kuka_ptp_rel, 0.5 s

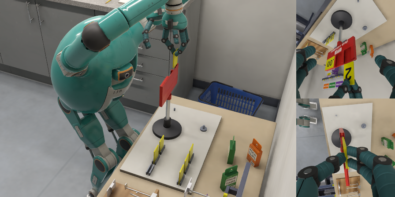R joints 155 52 -81 80 124 -108 55, 453 -56 351, 9 2 -100, 97 21 9, 0, tips 0 -7 145, 12 7 146, -12 8 146. L joints 156 62 -67 121 -69 83 156, 355 -3 330, 46 -32 -83, 58 82 1, 99, tips 0 59 146, 12 -57 147, -12 -58 147. Torso joints 385. Base. Camera 1061 -1018 985, -48 64 -60, 79 61 0

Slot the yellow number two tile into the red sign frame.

R: PTP_REL {A1 -0.90, A2 0.61, A3 0.14, A4 2.22, A5 -0.27, A6 1.22, A7 1.02}
L: GRIP(99.7)
